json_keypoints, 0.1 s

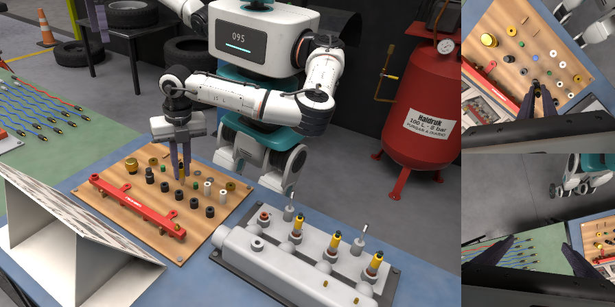R 350 -460 308, 0 0 -100, 26 97 0, 128. L 483 107 95, 1 -1 -100, -88 48 -1, 17. Base. Camera 897 636 651, -61 -53 -60, -67 74 4
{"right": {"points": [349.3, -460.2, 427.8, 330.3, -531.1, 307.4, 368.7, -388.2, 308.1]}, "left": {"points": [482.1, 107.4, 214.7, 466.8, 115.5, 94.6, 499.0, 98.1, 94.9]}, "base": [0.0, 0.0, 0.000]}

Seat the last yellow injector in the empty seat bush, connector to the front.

{"right": {"points": [349.3, -460.4, 427.6, 330.3, -531.4, 307.3, 368.8, -388.5, 308.0]}, "left": {"points": [471.5, 146.1, 218.7, 462.8, 152.0, 98.8, 478.6, 139.7, 98.7]}}
